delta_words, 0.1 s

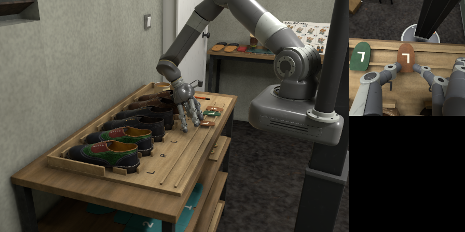R 120 594 1397, 52 84 -17, -32 0 -95, 28, tips 0 -26 176, 30 120 161, 0 25 178, -30 116 165. Base. Camera 641, 1 39 92, 100 -2 0

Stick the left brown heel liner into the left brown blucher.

R left 1 up 6 away 1 tipaway 0 close 15t500502500i500500500m500496499r500504497 B500500500
